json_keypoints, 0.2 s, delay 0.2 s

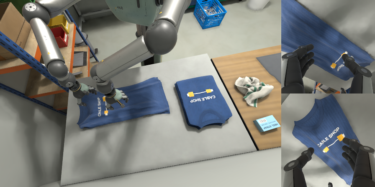R 599 -138 972, 0 -1 -100, -100 -1 0, 78, tips 0 -49 145, 23 47 147, 0 47 147, -23 47 147. L 558 63 970, 0 0 -100, 90 -44 0, 77, tips 0 48 145, 23 -47 147, 0 -47 147, -23 -47 147. Base. Camera 732 377 1709, -35 -26 -90, -40 91 -10
{"right": {"points": [598.8, -136.9, 1091.7, 648.0, -137.3, 971.8, 550.4, -138.4, 971.5], "thumb": [0.0, -48.5, 144.8], "index": [23.0, 46.8, 146.7], "middle": [0.0, 46.7, 146.6], "ring": [-23.0, 47.0, 146.6]}, "left": {"points": [558.1, 62.7, 1090.2, 601.7, 41.5, 970.1, 514.1, 84.3, 970.4], "thumb": [0.0, 48.3, 145.3], "index": [23.0, -46.9, 146.8], "middle": [0.0, -46.9, 146.8], "ring": [-23.0, -46.8, 146.7]}, "base": [0.0, 0.0, 0.000]}

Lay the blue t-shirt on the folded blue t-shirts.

{"right": {"points": [555.1, -129.5, 1079.8, 603.7, -139.9, 960.0, 507.1, -119.9, 959.7], "thumb": [0.0, -49.1, 144.8], "index": [23.0, 47.2, 146.7], "middle": [0.0, 47.1, 146.6], "ring": [-23.0, 47.3, 146.6]}, "left": {"points": [573.7, 72.4, 1075.9, 615.2, 45.2, 956.1, 532.0, 98.2, 955.8], "thumb": [0.0, 48.5, 145.2], "index": [23.0, -46.8, 146.8], "middle": [0.0, -46.7, 146.7], "ring": [-23.0, -46.6, 146.6]}}
